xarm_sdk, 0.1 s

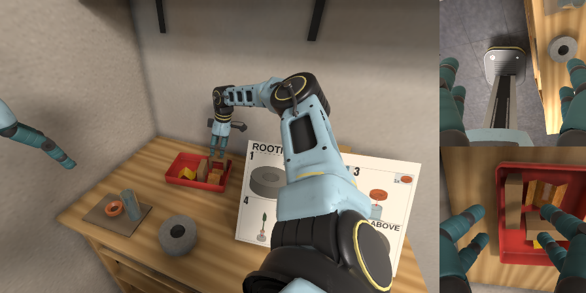R 478 -607 115, 11 1 -99, -40 91 -4, 59, tips 19 -37 131, 19 38 131, -19 38 132, -19 -37 131. L 470 -75 371, 0 0 -100, 0 -100 0, 112, tips 19 66 131, 19 -66 131, -19 -66 131, -19 66 131. Base. Head -55 35. Camera 104 -75 581, 47 -67 -58, -82 -57 0
right.set_servo_cartesian([477.6, -606.7, 115.2, -177.9, 6.0, -156.1])
right.set_gripper_position(447)
right.move_thumb(18.7, -37.4, 131.2)
right.move_index(18.6, 37.5, 131.4)
right.move_middle(-18.6, 37.6, 131.5)
right.move_ring(-18.6, -37.3, 131.2)
left.set_servo_cartesian([469.7, -75.5, 370.8, -179.9, 0.1, 0.0])
left.set_gripper_position(850)
left.move_thumb(18.6, 66.1, 131.0)
left.move_index(18.6, -66.1, 131.0)
left.move_middle(-18.6, -66.1, 131.0)
left.move_ring(-18.6, 66.1, 131.0)
base.move(0.0, 0.0, 0.0)
head.move(-55.1, 35.1)

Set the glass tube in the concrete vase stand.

right.set_servo_cartesian([476.9, -607.3, 115.1, -177.9, 5.9, -156.0])
right.set_gripper_position(448)
right.move_index(18.6, 38.7, 131.3)
right.move_middle(-18.6, 38.0, 131.5)
right.move_ring(-18.6, -38.3, 131.0)
left.set_servo_cartesian([468.8, -76.2, 371.2, -180.0, 0.0, 0.0])
base.move(2.4, 2.7, 0.0)
